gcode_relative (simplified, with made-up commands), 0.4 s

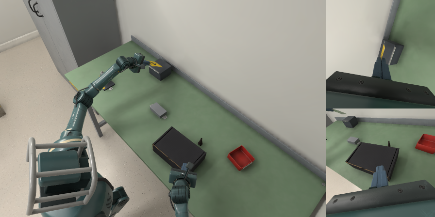R 490 -81 153, 53 60 -59, 76 -65 1, 0. L 640 601 190, 82 23 -52, -50 -15 -85, 0. Base. Camera 199 -409 1136, 29 54 -79, 88 -48 0

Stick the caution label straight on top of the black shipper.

T1 G91 G1 X26.9 Y5.2 Z-5.0 A-0.7 B0.7 C11.5 S0.0
T2 G91 G1 X-23.0 Y-92.7 Z9.6 A0.0 B0.0 C0.0 S0.0
